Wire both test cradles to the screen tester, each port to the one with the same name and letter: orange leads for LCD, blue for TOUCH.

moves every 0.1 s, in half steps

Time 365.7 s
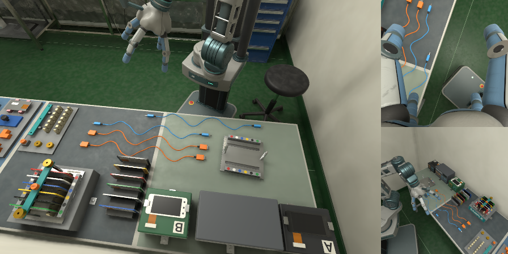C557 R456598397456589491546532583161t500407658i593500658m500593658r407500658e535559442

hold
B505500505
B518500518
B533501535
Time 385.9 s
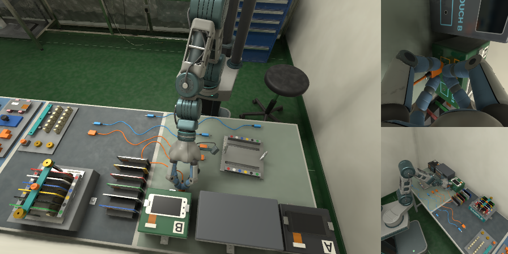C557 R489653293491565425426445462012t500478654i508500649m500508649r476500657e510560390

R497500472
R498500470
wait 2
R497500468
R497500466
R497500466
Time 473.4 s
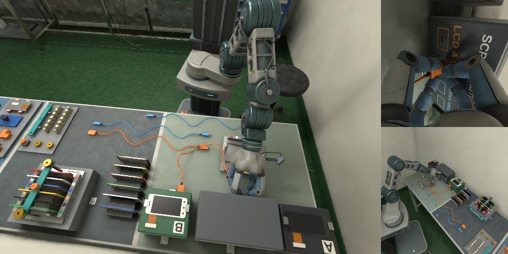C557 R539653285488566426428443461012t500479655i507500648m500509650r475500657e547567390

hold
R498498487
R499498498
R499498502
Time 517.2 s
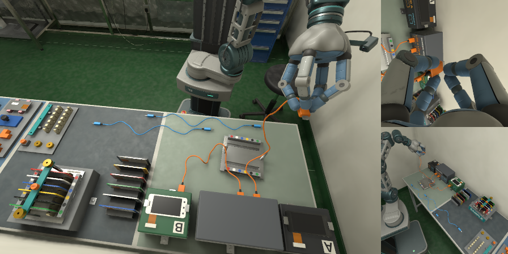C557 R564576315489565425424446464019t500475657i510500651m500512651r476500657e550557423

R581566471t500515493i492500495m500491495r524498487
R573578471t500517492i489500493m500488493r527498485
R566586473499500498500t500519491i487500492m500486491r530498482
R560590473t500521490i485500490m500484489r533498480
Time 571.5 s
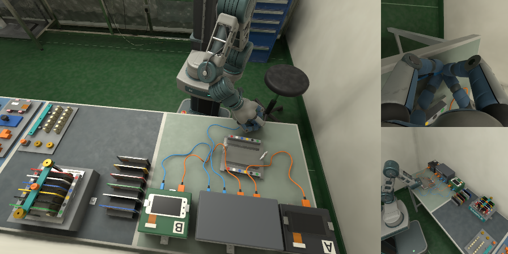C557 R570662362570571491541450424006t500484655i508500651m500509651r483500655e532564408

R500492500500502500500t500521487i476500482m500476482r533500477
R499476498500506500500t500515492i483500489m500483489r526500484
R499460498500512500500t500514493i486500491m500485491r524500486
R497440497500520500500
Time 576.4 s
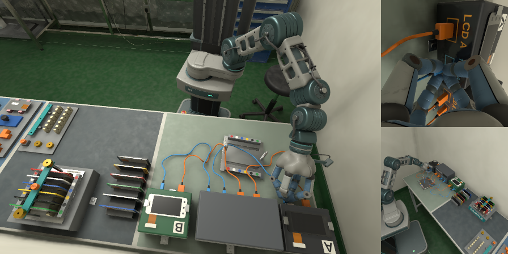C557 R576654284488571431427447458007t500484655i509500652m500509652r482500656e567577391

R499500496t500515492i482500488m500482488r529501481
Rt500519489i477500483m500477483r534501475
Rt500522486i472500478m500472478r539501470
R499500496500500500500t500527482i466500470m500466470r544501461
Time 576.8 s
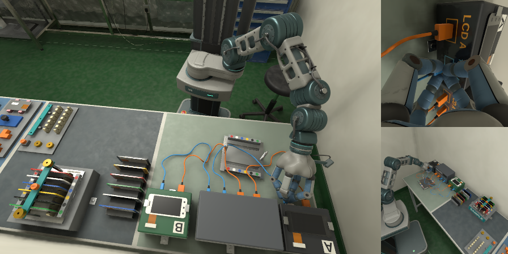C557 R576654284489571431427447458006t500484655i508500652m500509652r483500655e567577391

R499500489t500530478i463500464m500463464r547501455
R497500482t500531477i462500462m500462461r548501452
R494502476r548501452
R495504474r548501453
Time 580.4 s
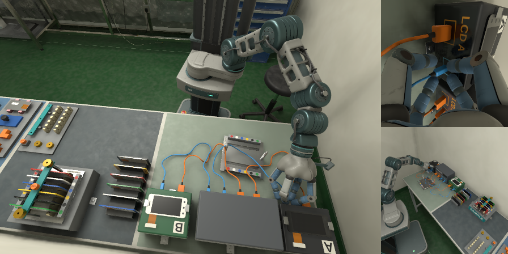C557 R576655282489571431427447457031t500469656i519500653m500520652r470500656e566578389

R497496497i519500507m500521507r500500501
R496496499i520500507m500522508
R496492507i519500506m500521507
R495484517i518500505m500520506
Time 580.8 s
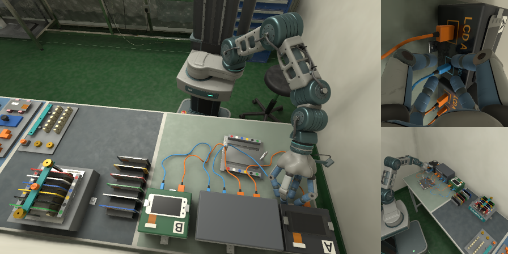C557 R577654285489571431427447457042t500470657i531500658m500531658r470500657e567577391

R491468531i515500504m500517505
R486452542498500499500i509500502
R459454540496500499500i495500499m500497499
R423466528i489500498m500488497
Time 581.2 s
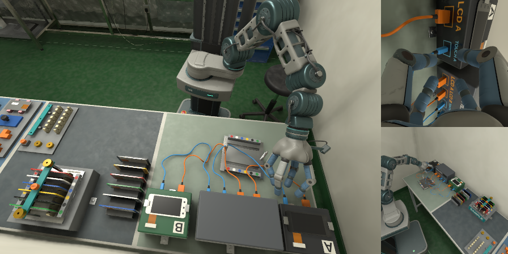C557 R570645293489570429427446459053t500470657i540500660m500542661r470500657e563570400

R398480515498500499500i489500497m500487496
R393490511497500497500i493500498
R395496510497500497500m500495499
R393498509496500499500
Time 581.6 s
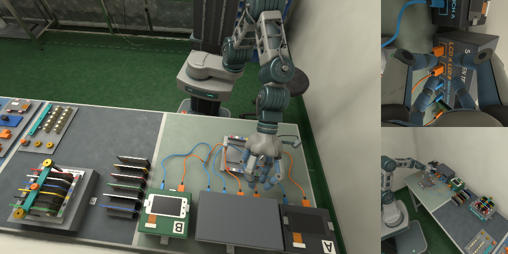C557 R548643295490568427426446460042t500470657i531500658m500531657r470500657e553564405

R393500509i499500500
R393500509498500499500
R393500509496500499500e460498503
R393500509496500499500
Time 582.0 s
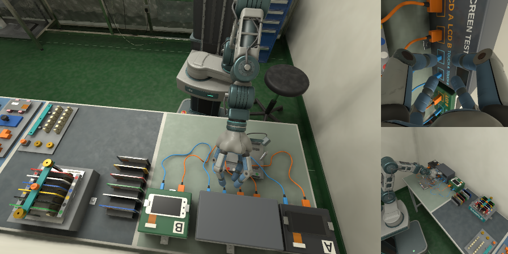C557 R525643297490566426426445461041t500470657i530500658m500530658r470500657e543562406

R393498509497500497500
R392500507497500497500
R392500509496500499500
R395500510496500499500
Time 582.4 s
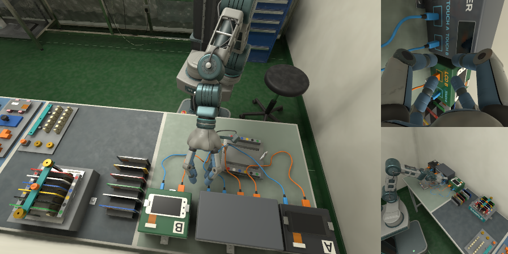C557 R502643298491564424425445463041t500470657i530500658m500530658r470500657e533562404

R410506503
R431516495498500499500
R460520489
R482522489
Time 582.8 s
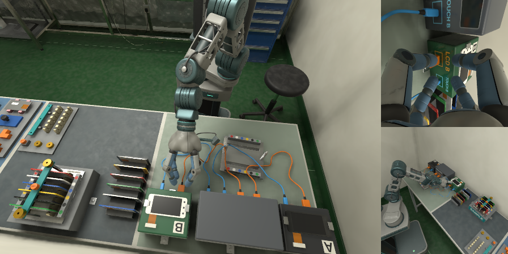C557 R489646297491563423425445463041t500470657i530500658m500530658r470500657e524564399

R496516493
hold
hold
R499512496498502499500
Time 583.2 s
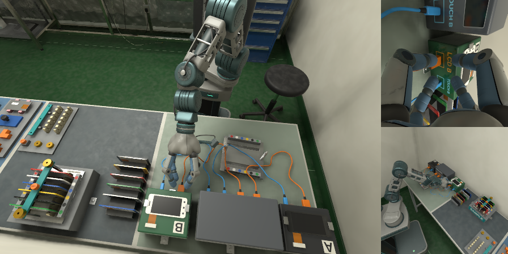C557 R489648296491563423425445464041t500470657i530500658m500530658r470500657e523565397

R498526491
R499526489
R500516492
R499508496
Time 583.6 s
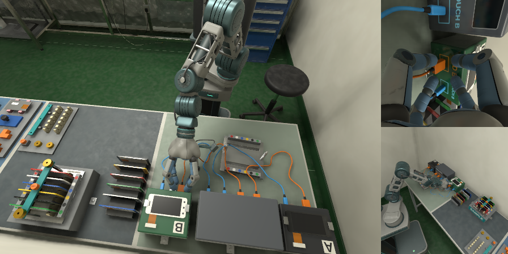C557 R489652295491563423424445464040t500470657i529500657m500529657r470500657e521566394

Rm500501500
hold
hold
R498504493t500512500i489500500m500489500r511500500
R498506487
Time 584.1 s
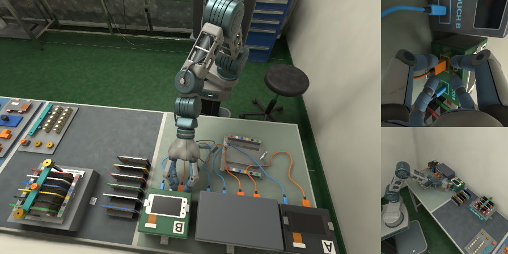C557 R489653294491563423424445464031t500474658i524500657m500524657r473500658e521567393

R498506487t500512500i489500501m500489501r512500500
Rt500508495i494500496m500494496r513500493
R500502494t500522485i473500480m500473480r536500476
Rt500534474i460500462m500460462r551500456
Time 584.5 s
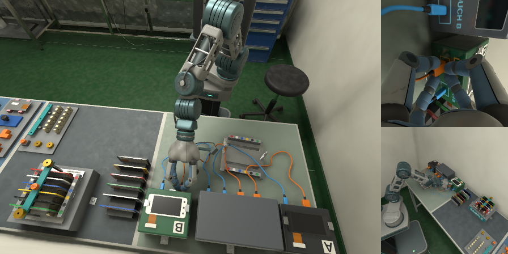C557 R489654293491563423424445464014t500477657i509500651m500509651r475500657e520567392

R499500496t500536474i463500464m500463464r552500454
Rr552500453
Rt500535475i467500468m500467468
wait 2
R500498494
R499498489
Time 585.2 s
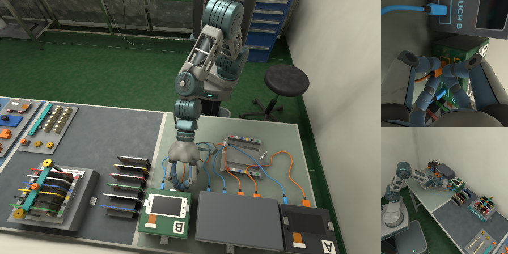C557 R489654293491563423424445464011t500478656i508500649m500508649r476500657e520568392

R498500487
R499500483
R497500481
R498498479
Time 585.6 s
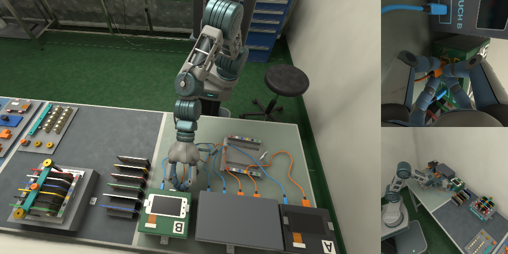C557 R489654293491564424424446464012t500477655i508500649m500508649r476500657e520568391

R498498479
hold
hold
R499498489
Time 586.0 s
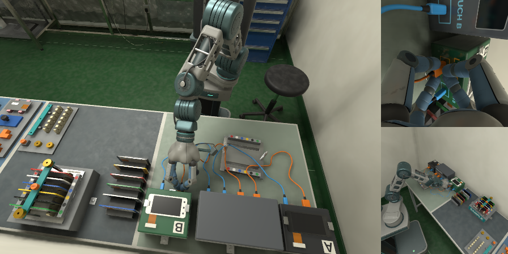C557 R489654293491564424424446464012t500478655i508500649m500508649r476500657e520568391

R501498498
R501498502
R501498502
R501498498
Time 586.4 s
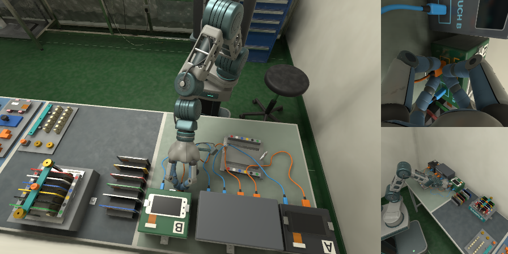C557 R489654293491563423424445464012t500478655i508500649m500508649r476500657e520567392

R499500496
R500500494
hold
hold
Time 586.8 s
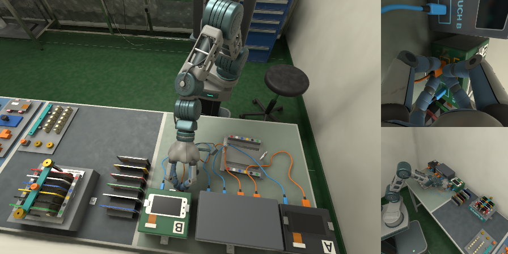C557 R489654293491563423424445464012t500478655i508500649m500508649r476500657e520568392

R500500500500500500500
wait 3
Rt500523487i478500483m500478483r536500477
R501500498t500504498i496500497m500496497r507500497
R499500498498500499500t500498500i502500500m500502500r498500500
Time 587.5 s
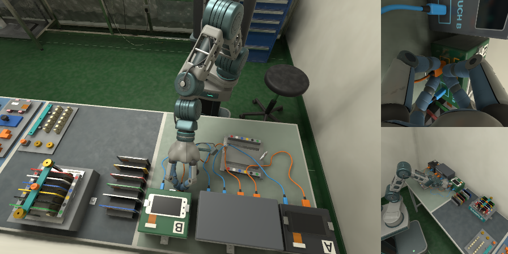C557 R489654293490563423424445464013t500477655i509500650m500509650r475500657e520567392

R499500498t500497500i504500500m500504500r497500500
Rt500493500i512500502m500512502r493500500
Rt500479501i527500505m500527505r481500500
Rt500475501i528500506m500528506r479500499
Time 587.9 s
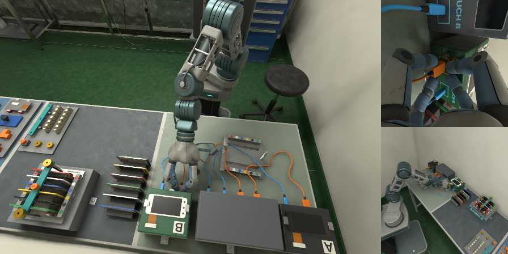C557 R489654292491563423424445465034t500467656i520500652m500520652r467500657e520568392

Rt500486501i524500505m500524505r487500500
Rt500498500i523500505m500523505r496500500
Ri523500505m500523505
R499496489i525500505m500525505
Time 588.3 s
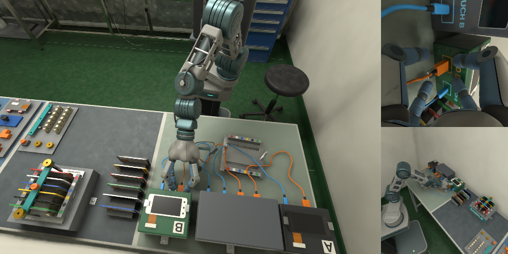C557 R489654294491563423424446464059t500454657i532500654m500532654r454500657e520567392

R500494492i527500505m500526505r501500500
R501492498i528500504m500527504
R502486509i527500504m500526504
R504472522500498500500i524500503m500523502
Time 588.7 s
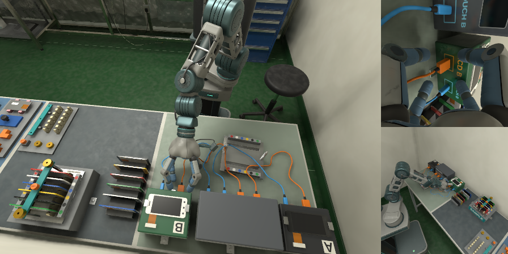C557 R489653297491563423424445465074t500455657i547500657m500547657r455500657e521566394

R506452539504498499500i518500502m500517501
R509442563511500499500i499500500m500498500
R514438583511500499500i486500499m500486499
R519442593513500499500i483500499m500484499
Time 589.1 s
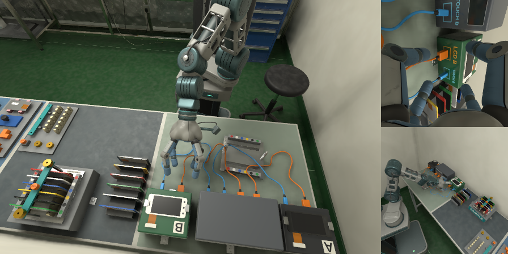C557 R491642309491566426424447462083t500455657i557500659m500557659r455500657e529560407

R520444597513500498500i487500499m500488499
R519448593513500498500
R517458578511500499500
R515470558509500498500
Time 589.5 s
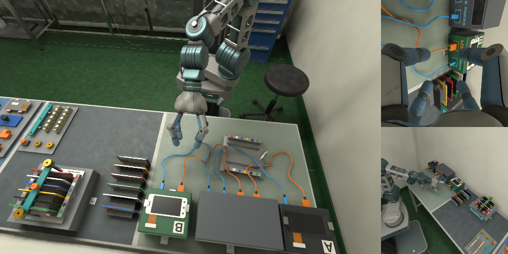C557 R495631328492572431424451458072t500455657i545500658m500545658r455500657e542557423

R509478540
R505486526
R502494513
hold
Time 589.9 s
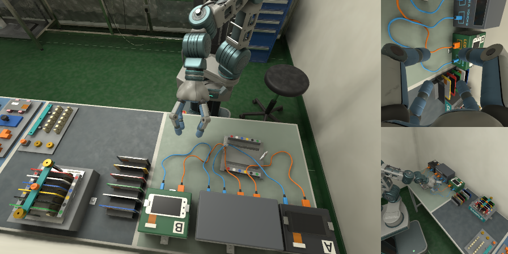C557 R496628334492574433423452457071t500455657i545500658m500545658r455500657e547557426

hold
R500500500502500501500
hold
hold
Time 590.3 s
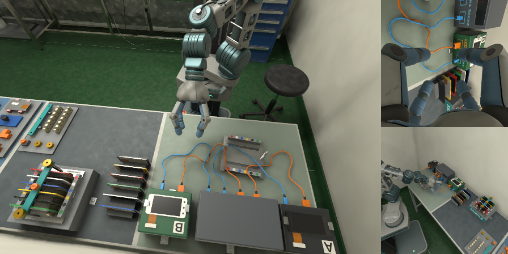C557 R496628334492574433423453456071t500455657i545500658m500545658r455500657e547557427

hold
hold
hold
hold
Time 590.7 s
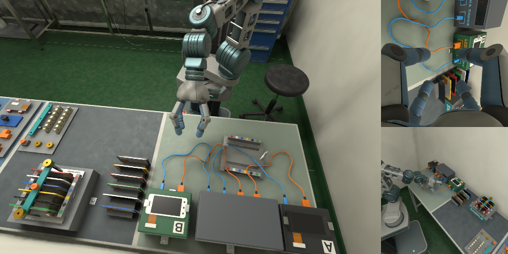C557 R496628334492574433423453456071t500455657i545500658m500545658r455500657e547557427

hold
hold
hold
hold
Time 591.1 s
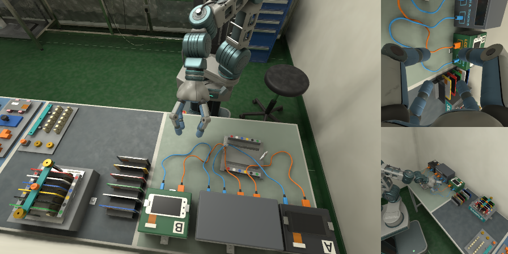C557 R496628334492574433423453456071t500455657i545500658m500545658r455500657e547557427

done
